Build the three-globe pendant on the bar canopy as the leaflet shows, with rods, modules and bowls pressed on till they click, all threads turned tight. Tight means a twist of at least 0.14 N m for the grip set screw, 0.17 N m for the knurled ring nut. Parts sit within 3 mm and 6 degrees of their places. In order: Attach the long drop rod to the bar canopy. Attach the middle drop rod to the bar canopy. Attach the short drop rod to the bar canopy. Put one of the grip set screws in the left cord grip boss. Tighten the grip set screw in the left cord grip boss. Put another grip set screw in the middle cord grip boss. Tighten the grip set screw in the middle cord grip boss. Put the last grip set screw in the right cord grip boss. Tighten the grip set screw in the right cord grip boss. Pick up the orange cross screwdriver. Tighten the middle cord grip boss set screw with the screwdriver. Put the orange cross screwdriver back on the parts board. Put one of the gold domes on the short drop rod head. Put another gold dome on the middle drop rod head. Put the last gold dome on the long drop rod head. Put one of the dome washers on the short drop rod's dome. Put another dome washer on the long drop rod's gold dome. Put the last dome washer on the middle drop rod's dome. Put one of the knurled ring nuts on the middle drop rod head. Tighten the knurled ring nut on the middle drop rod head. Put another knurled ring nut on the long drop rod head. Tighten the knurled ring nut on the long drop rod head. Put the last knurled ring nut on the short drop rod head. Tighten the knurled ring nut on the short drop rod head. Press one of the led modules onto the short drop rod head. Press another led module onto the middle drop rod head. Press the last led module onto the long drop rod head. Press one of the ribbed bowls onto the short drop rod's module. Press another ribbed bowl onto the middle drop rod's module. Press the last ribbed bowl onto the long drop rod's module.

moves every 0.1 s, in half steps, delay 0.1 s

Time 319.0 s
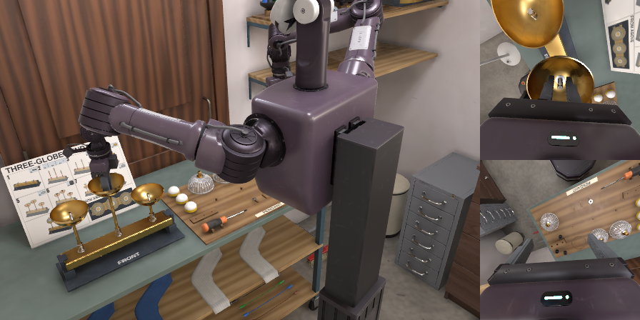C529 R536644601507600498405506470110e597556571 L389669511498600500486500599023e426577448

L518412502502506499500e517456503
L550440518500514500500
L583482532498522501500
L594520539498526501500
L593540540500528500500
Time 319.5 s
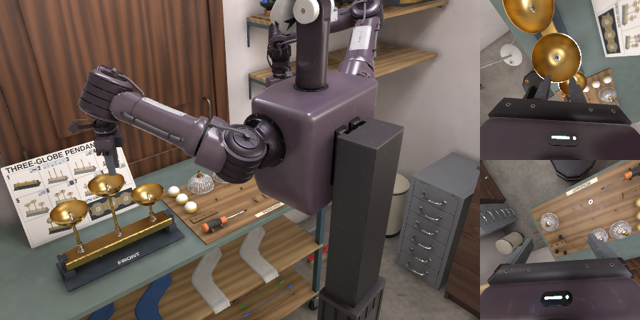C529 R536644601507600498405506470110e597556571 L402654516498600500500500600036e429569448

L591552536501526497500
L588556536501524497500
L586560532500524500500e508518549
L585564531500524500500
L583566532502524499500
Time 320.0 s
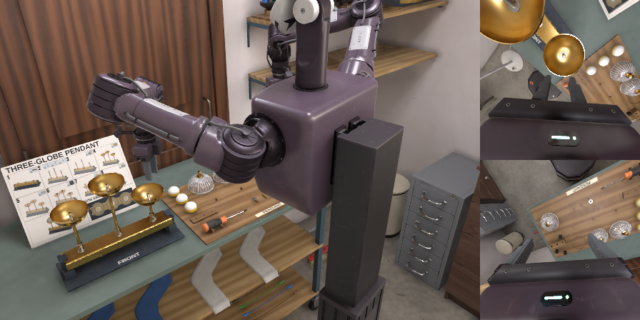C529 R536644601507600498405506470110e597555571 L424668526499600500522500598036e429573456

L578570532502522499500
L575572530500522500500
L574574528500522500500
L570578526502520499500
L565582527502518499500
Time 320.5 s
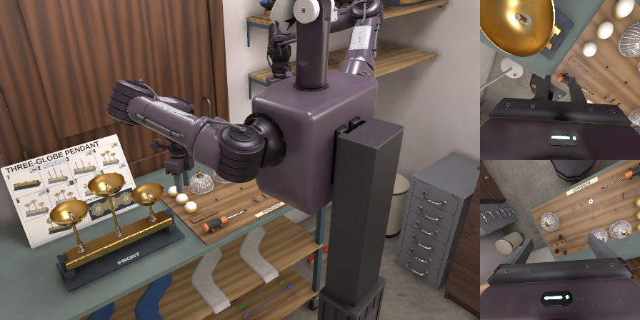C529 R536644601507600498405506470110e597555571 L446688536499600500543501590036e434583471

L560588523502516499500e538552559
L550588518502514499500e537554550
L534574511500510500500
L518556505500506500500
L506530498
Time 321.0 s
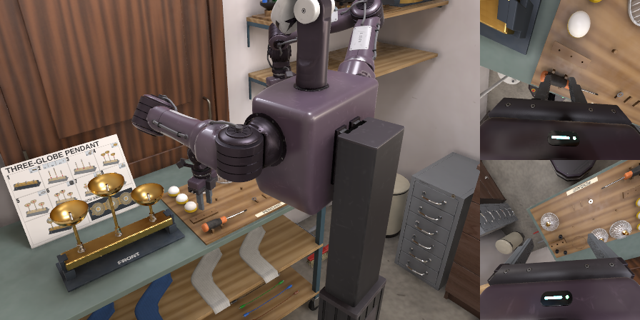C529 R536644601507600498405506470110e597555571 L461712543500600500555500583036e442597485

hold
hold
hold
B500500499
B500498491
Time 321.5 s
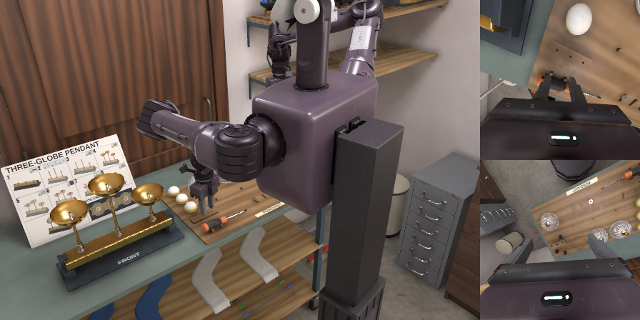C529 R536644601507600498405506470110e597555571 L462715543500600500556500583036e443600486

B500493476
B500489459
B501485446
B501483438
B500482436
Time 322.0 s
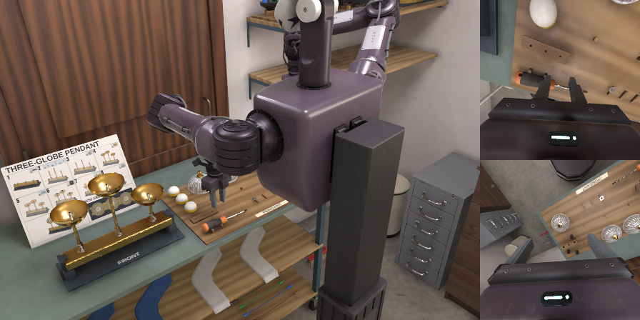C529 R559644605507600497402506484110e619556566 L477715558500600500567500574036e453600508

B500484439
B500486447
B500489460
L494500494502500499500 B500493476
L496500498
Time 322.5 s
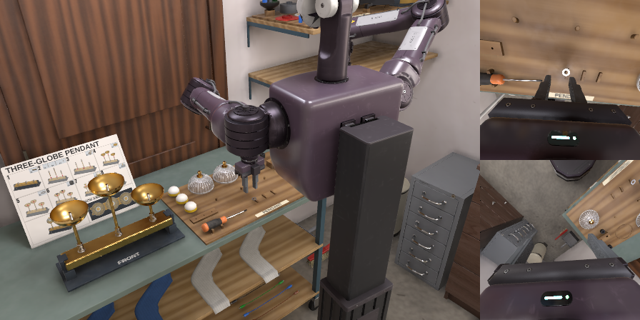C529 R592644606505600496400506503110e640555557 L503715575500600500580500560036e467600527

hold
hold
hold
hold
L506508498
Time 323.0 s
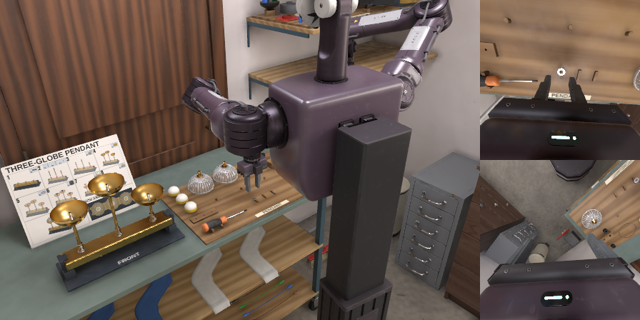C529 R594644605506600495400506504110e642556557 L504716576500600500581500559036e468600529

L507516500
L503512498
R495498496
hold
hold
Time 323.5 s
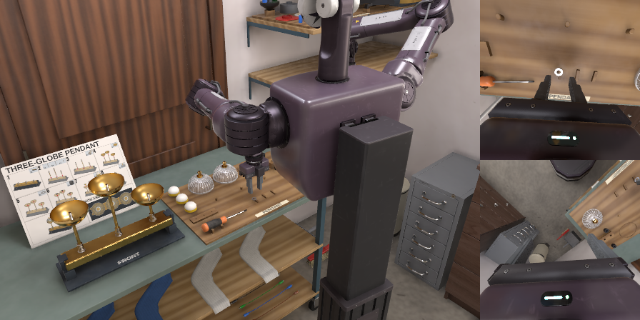C529 R594644606506600495400506504110e642555557 L506718576500600500581500559036e469602529

hold
hold
L497514499500500500495
L494530499
L496536498500502500500
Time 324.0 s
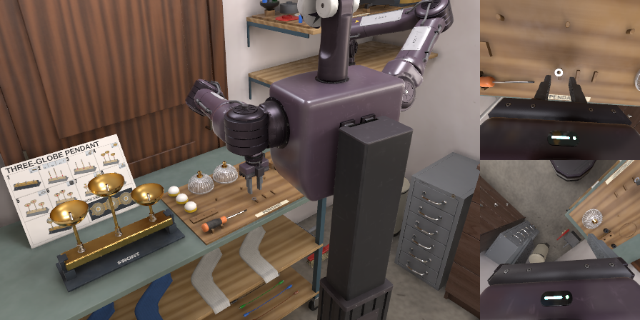C529 R594644605506600495400506504110e642555557 L505719576500600500581500559036e470603529

L499534498
L499528496e510532501
L498518497e502530496
L498508497
hold
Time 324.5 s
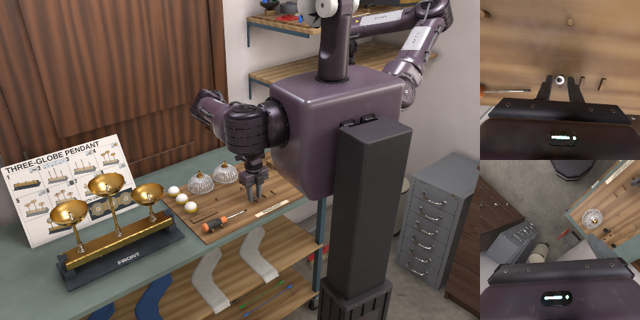C529 R594644605506600495400506504110e642555557 L505728576500600500581500558031e471611529

hold
L499498498500500500469
hold
hold
hold
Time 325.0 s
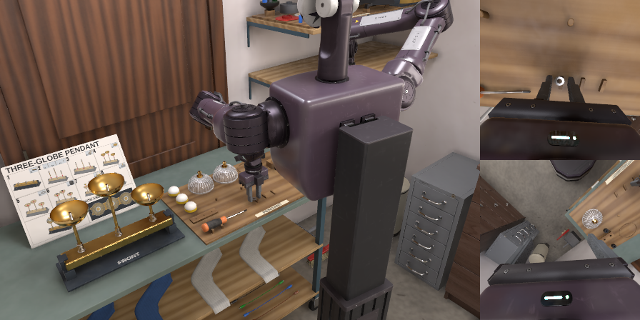C529 R594644605506600495400506504110e642555557 L505728577500600500581500558029e472611529

hold
hold
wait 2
L499476496
L497448495500498500500
L487424494500496500500
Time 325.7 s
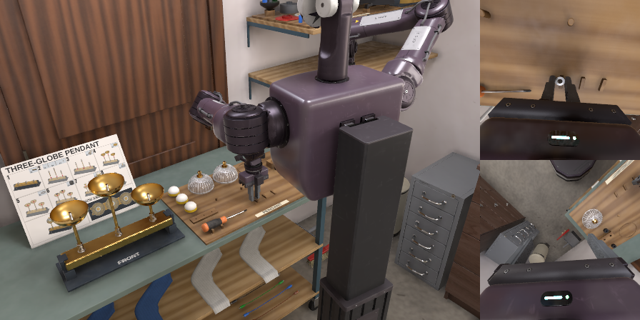C529 R594644606506600495400506504110e642555557 L505726576500600500581500558019e471610529

L477410491500494500500
L466404489500492500500
L458406487498488501500
L451408484497486499500
L449410483499486498500e461444466
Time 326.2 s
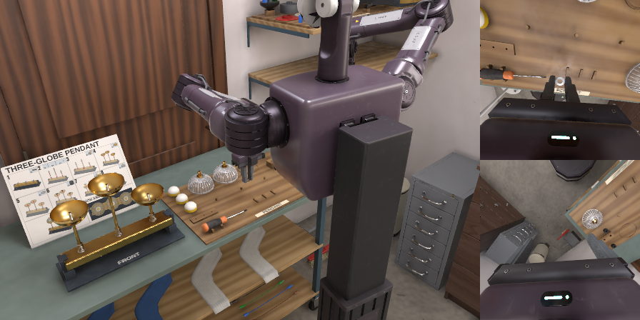C529 R594644605506600495400506504110e642555557 L496700574499600500576500565019e456591521

L446412483500484500500
L446418483498486501500
L455436486500488500500
L467456490500490500500
L483478492
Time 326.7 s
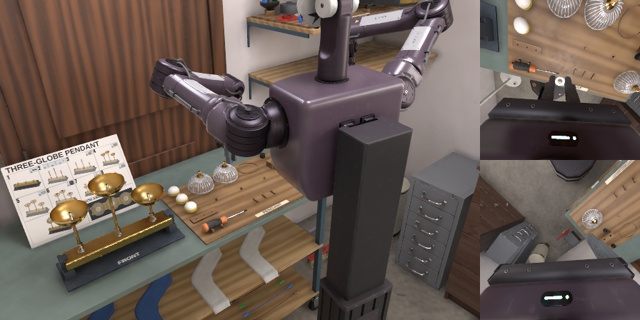C529 R594644605506600495400506504110e642556557 L484680571500600501567500574019e448581512

hold
L499498498
hold
hold
hold
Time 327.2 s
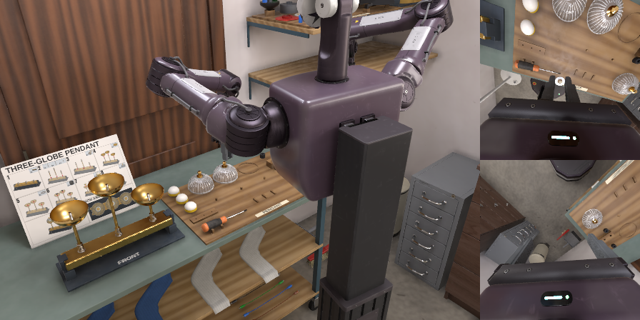C529 R594644605506600495400506504110e642556557 L482677571500600500566500575019e447580511

L498500497
L498500497
hold
hold
B501502504
B504508517
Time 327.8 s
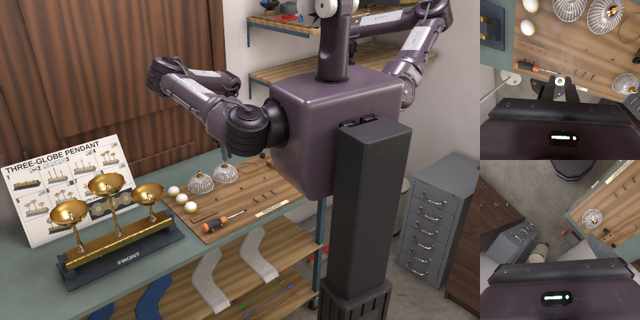C529 R594644606506600495400506504110e642556557 L482677570500600500566500575019e447580511

B508517533
B511525548
B513530558
B514533564
B514533563
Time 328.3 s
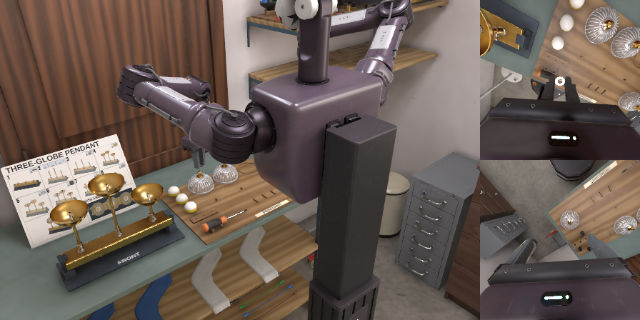C529 R557644609507600496401506487110e616555567 L452677555500600500552500585019e431580493

B513530557
B511524547
B507516533
B503508516
hold
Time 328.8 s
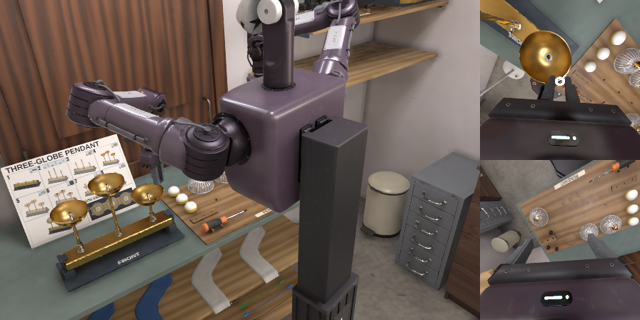C529 R517644604507600498405506470110e581556575 L424677533500600500536500593019e413580466

hold
hold
hold
hold
hold
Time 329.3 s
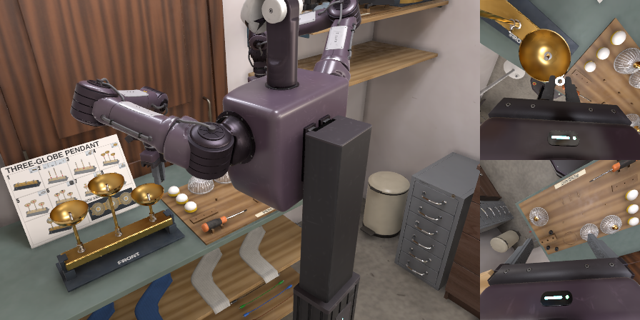C529 R519644605507600497405506470110e580556575 L425677534499600500537501593019e412580466

hold
hold
hold
L499472496
L489444490500496500500
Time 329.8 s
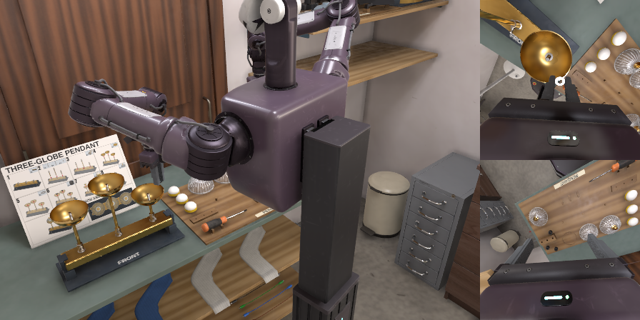C529 R519644605507600498405506470110e580556575 L425677534500600500536501593019e412580466

L467428476500490500500e502456470
L448426460500484500500e502448456
L434434450500478500500e498462446
L425450444499474498500e496478446
L417464442499472498500e499478451
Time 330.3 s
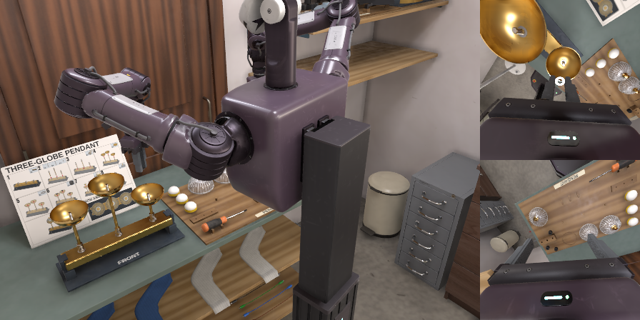C529 R519644605507600498405506470110e580556575 L410657523500600500520500598019e412568451

L413474440500472500500e499482455
L413484440500472500500e496496457
L412492438500470500500
L412500435499470503500
L413510437499472503500
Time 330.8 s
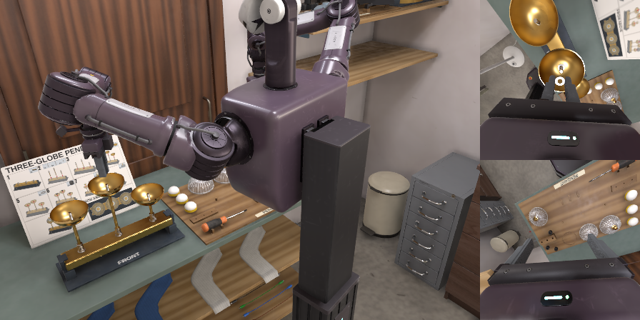C529 R518644605507600498405506470110e580556575 L387653508501600500494500600019e411567440

L416526440500472500500
L422540443500474500500
L441552457498480501500
L459560470498486501500
L480550484
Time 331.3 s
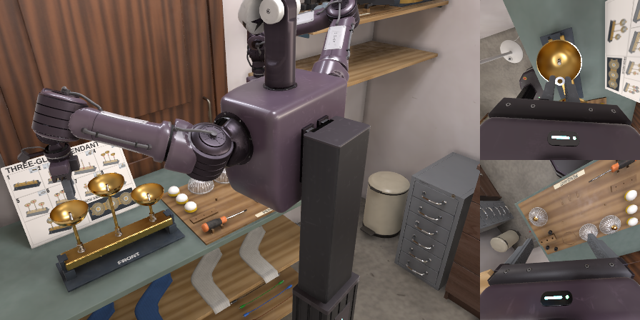C529 R518644605507600498405506470110e580556575 L367664494501600499471501596019e408574435

L494534494501498502500
L502516499
hold
L503498498
hold
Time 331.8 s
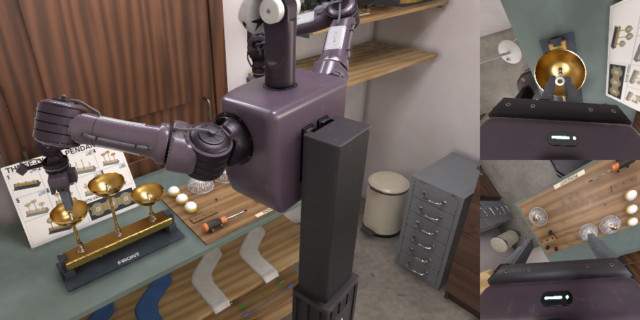C529 R518644605507600498405506470110e580556575 L365671493500600500470500595019e407578435

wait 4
L503498498
L504498499
L504498499
hold
hold
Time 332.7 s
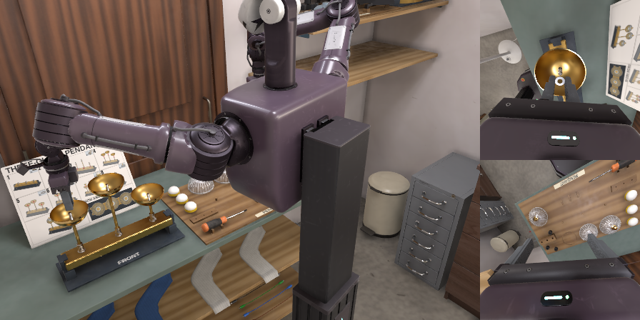C529 R518644605507600498405506470110e580556575 L365670493500600500470500595019e407578435

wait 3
L498510497501500502500
L492522495504500502500
L494524494504500502500e493526497
L498518497
L501516497
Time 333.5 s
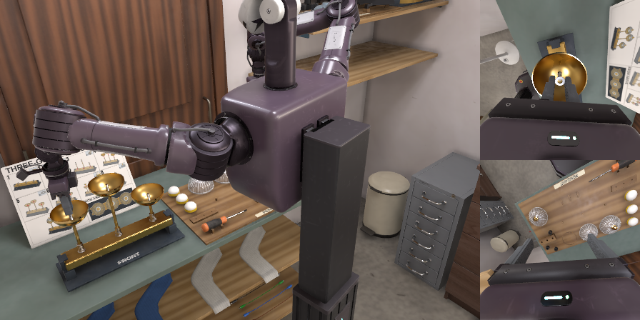C529 R518644605507600498405506470110e580556575 L364675492499600502470498595019e406582433

L502514499
hold
hold
L503500498
L503500498
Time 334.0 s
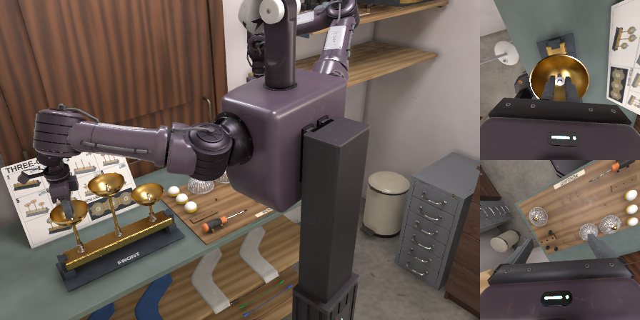C529 R518644605507600498405506470110e580556575 L364677493499600502470498595019e406583434

hold
hold
L502512499
L502526499
L502526499e495526508
L502518499e496524505
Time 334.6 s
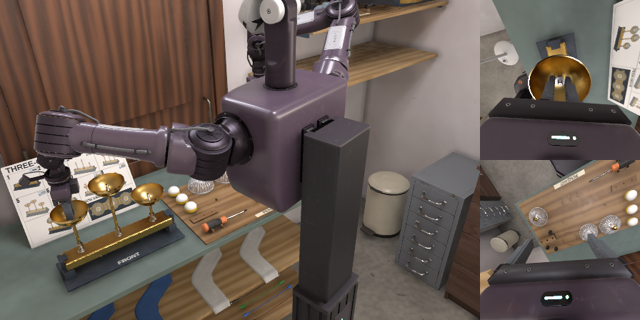C529 R518644605507600498405506470110e580556575 L364681493499600501470498595019e405586434

L503510498
hold
hold
hold
L502500499500500500510
L503500498500500500504
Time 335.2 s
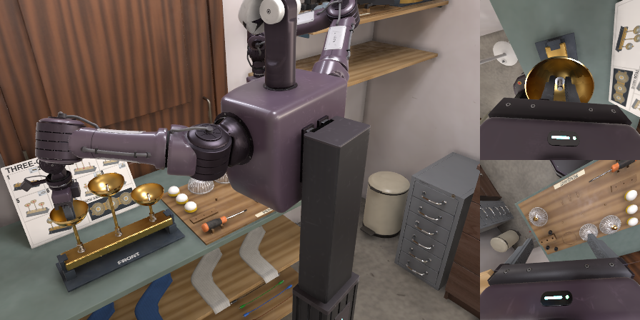C529 R518644605507600498405506470110e580556575 L364683493499600502470498595019e405587434

hold
hold
hold
L501502497
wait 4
L501482497
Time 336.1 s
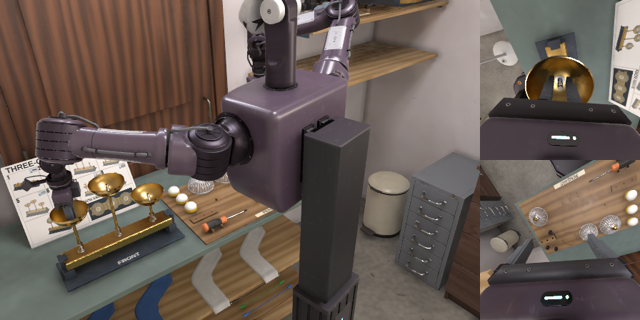C529 R518644605507600498405506470110e580556575 L364683493499600502470498595023e405587434

L501460497
L502434499
L506420501500500500517
L518414512500504500500
L532418527500510500500
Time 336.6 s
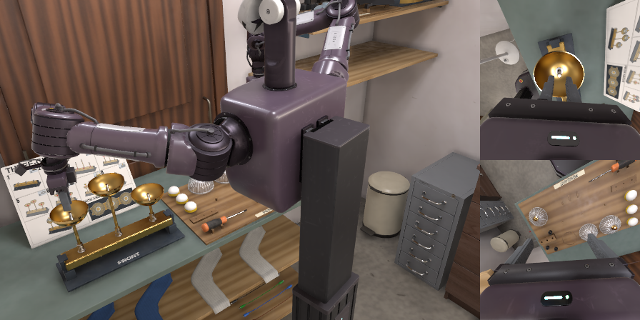C529 R518644604507600498405506470110e580556575 L365666494499600502471498596023e406580432

L548436545500516500500e512454533
L562456558497520499500e513456546
L567474562497520499500e510474548
L567486562500520500500e510480548
L553494549500518500500e511478543
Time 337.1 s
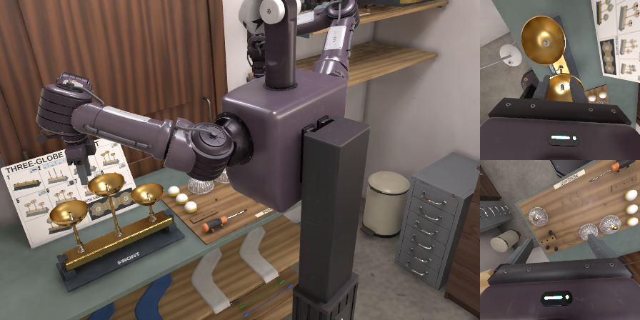C529 R518644605507600498405506470110e580556575 L381655510499600501488499599040e409571441

L537498531500512500500e509486535
L520500513500506500500
hold
hold
hold
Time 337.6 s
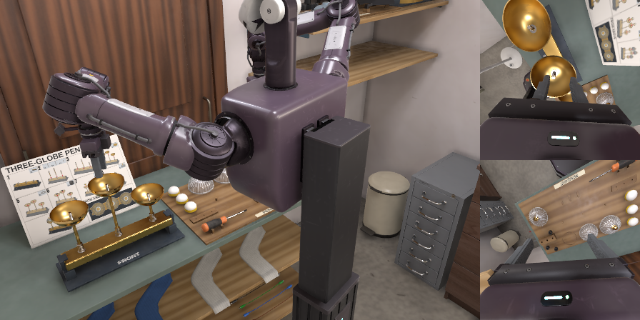C529 R518644605507600498405506470110e580556575 L386654514499600501494499600040e410569444

hold
hold
L501498497
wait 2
L501500497
B501496494
B502489483
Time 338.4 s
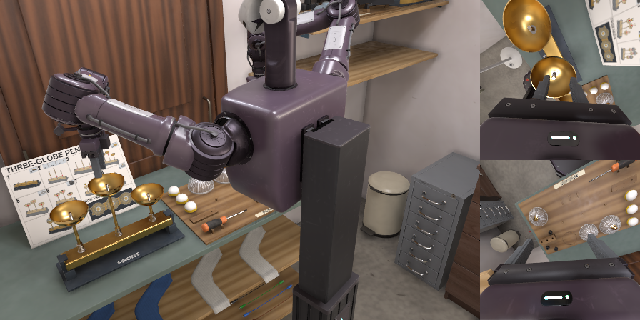C529 R519644605507600498405506470110e580556575 L386655514499600501494499600040e410569444

B503481470
L509496506 B504474459
B504467449
B504462441
L505498497500500500500 B505458434
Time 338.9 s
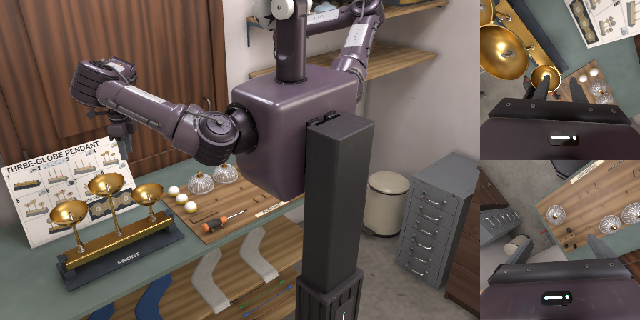C529 R548644616507600497401506484110e600556577 L403655547499600501509499600040e416569469

B505455429
B505453427
B505453426
L503496498 B505454427
B505456430
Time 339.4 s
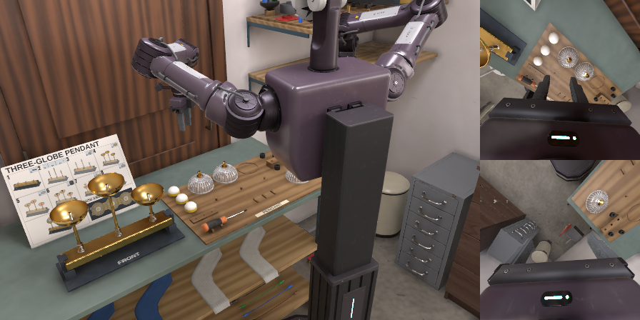C529 R606644625505600495401506512110e645556573 L448655598500600501537499593040e438569519

B505459435
B505463442
B504469451
B503475461
B502483473
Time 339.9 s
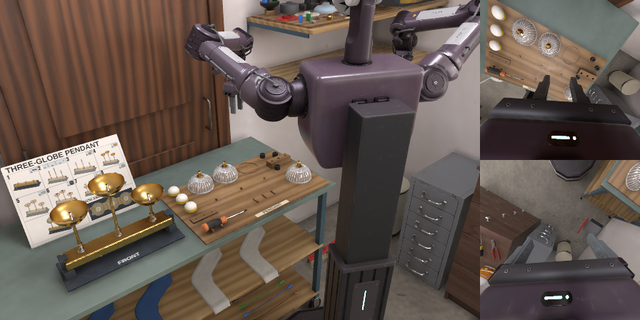C529 R654644619504600494406506534110e682556559 L494654629499600501557499582040e468569556

B502491484
hold
hold
hold
hold
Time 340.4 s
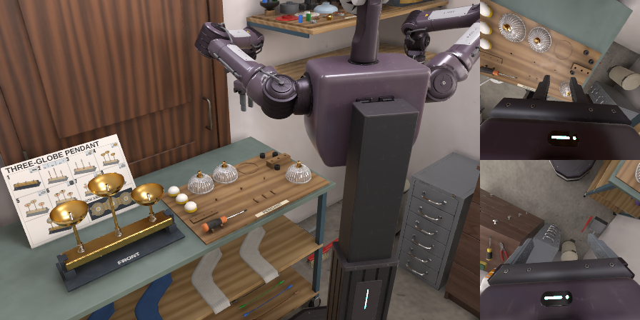C529 R661644617504600494408506538110e689555555 L501655633500600501560499580040e476569564

hold
hold
hold
hold
hold
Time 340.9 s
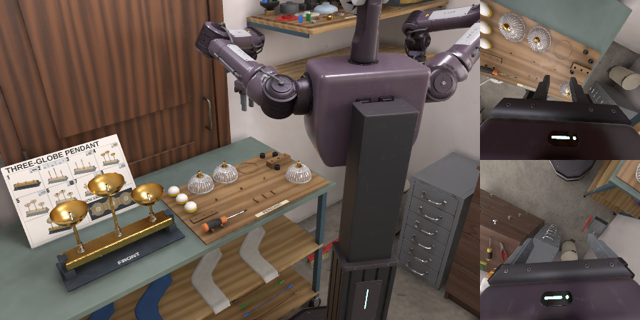C529 R662644617504600494408506538110e690556555 L502654633500600501560499580040e476569564

L511524498500504500500
L525550498500506500500
L536574500500508500500
L544590502500512500500
L547596503500512500500
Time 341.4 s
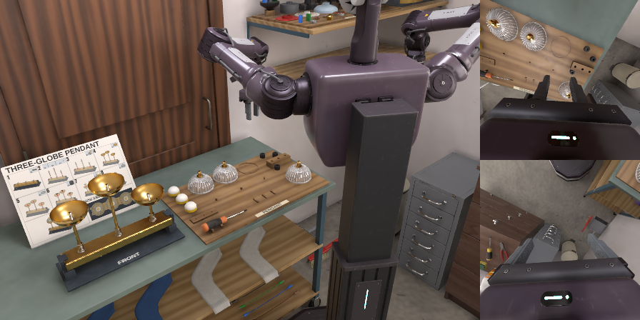C529 R662644617504600494408506538110e689556555 L508667634500600501564499577040e477573568

L549596502500512500500
L548596500500512500500e540546539
L546594501502512499500e540554536
L547596503502512499500e538572533
L546594501500512500500
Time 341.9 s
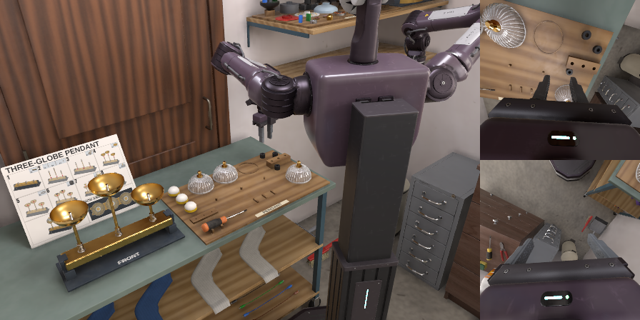C529 R662644617504600494408506538110e690556555 L523698636500600500574500568040e488591580

L540586500500512500500
L536574500502510499500
L526554500502506499500
L516534499502504499500
L506514498
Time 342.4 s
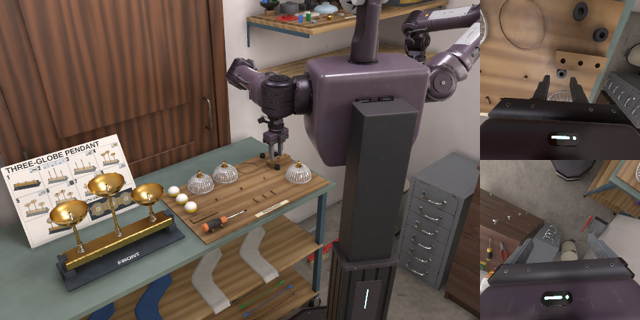C529 R662644617504600494408506538110e690555555 L532716636500600500579500562040e498603584

hold
hold
hold
hold
L501516497
L501534494
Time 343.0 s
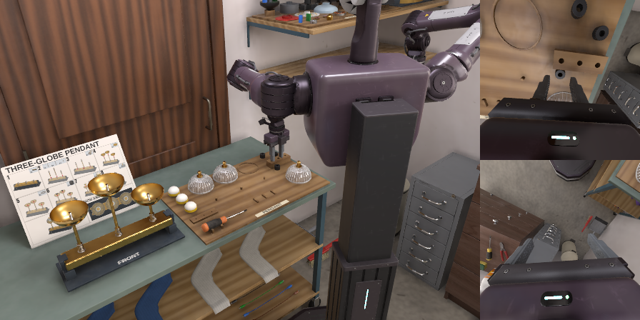C529 R662644617504600494408506538110e690555555 L532717636500600500579500561040e498604584

L500540493
L498538497501500502500
L498532497
L501520497500500500500
L499508498
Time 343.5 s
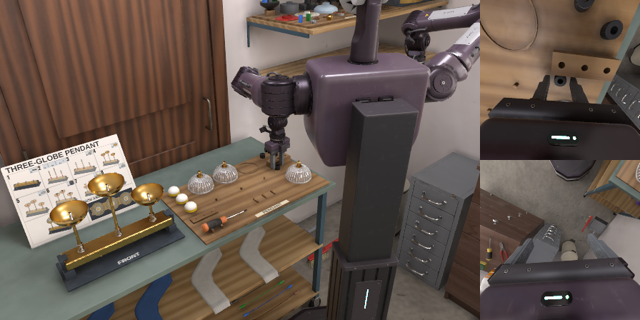C529 R662644617504600494408506538110e690555555 L533727636500600500579500561040e502611585

L499502498
hold
L499498496500500500460
hold
hold
